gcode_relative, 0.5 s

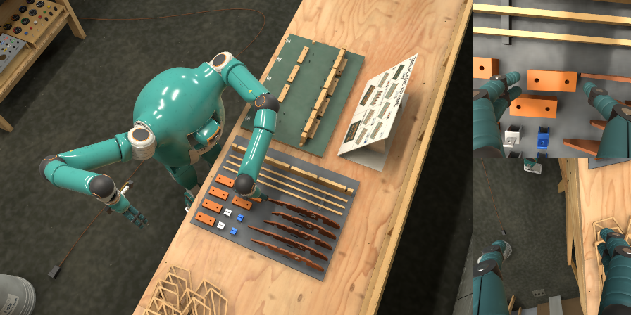R 225 -455 236, 4 3 -100, 98 18 5, 126, tips 0 -75 146, 12 74 147, -12 74 147. L 449 -52 52, -9 24 -97, 94 34 -1, 87, tips 0 53 146, 12 -51 146, -12 -51 146. Base. Camera 930 -514 1681, -35 29 -89, 72 69 -6

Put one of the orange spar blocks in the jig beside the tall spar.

T2 G91 G1 X-0.2 Y-0.4 Z-13.1 A0.0 B0.0 C0.0 S87.2
